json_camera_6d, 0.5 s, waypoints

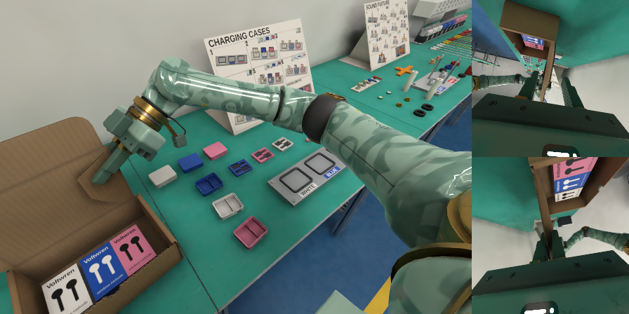R -241 31 393, -61 79 -8, 70 49 -52, 8. L -434 146 251, 62 -5 79, -70 -50 51, 46. Base. Camera 468, 0 -72 -69
{"right": {"position": [-0.241, 0.031, 0.393], "rotation": [0.368, 0.370, 0.853, 0.701, 0.492, -0.516], "gripper": 0.008}, "left": {"position": [-0.434, 0.146, 0.251], "rotation": [-0.362, 0.866, 0.344, -0.700, -0.496, 0.513], "gripper": 0.046}, "base": [0.000, 0.000, 0.000]}

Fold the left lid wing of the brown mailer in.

{"right": {"position": [-0.241, 0.031, 0.394], "rotation": [0.369, 0.369, 0.853, 0.701, 0.492, -0.517], "gripper": 0.000}, "left": {"position": [-0.448, 0.131, 0.288], "rotation": [-0.364, 0.867, 0.342, -0.698, -0.497, 0.516], "gripper": 0.046}, "base": [0.000, 0.000, 0.000]}
